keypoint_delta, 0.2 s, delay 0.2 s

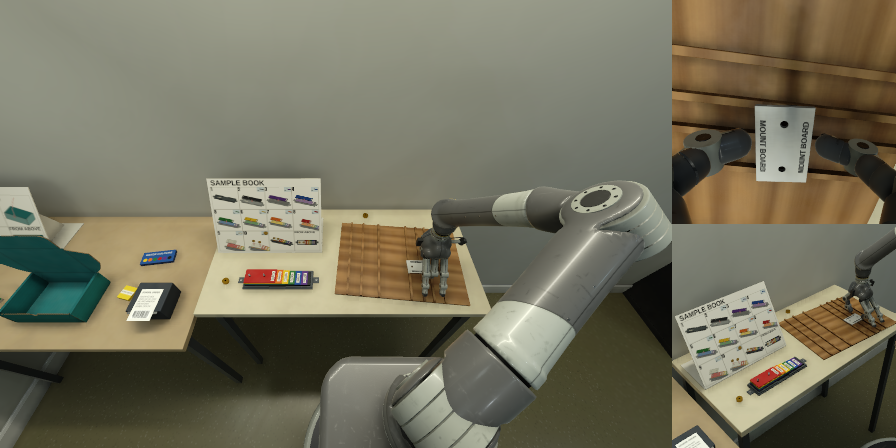R 339 862 535, 0 100 -1, -2 -1 -100, 53, tips 0 -40 162, 30 124 157, 0 37 164, -30 125 157. Base. Camera 901, 0 76 65, 100 0 0

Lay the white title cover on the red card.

R499516499501500505501501496t500500500i500499501m500500500r500500500 B500500500
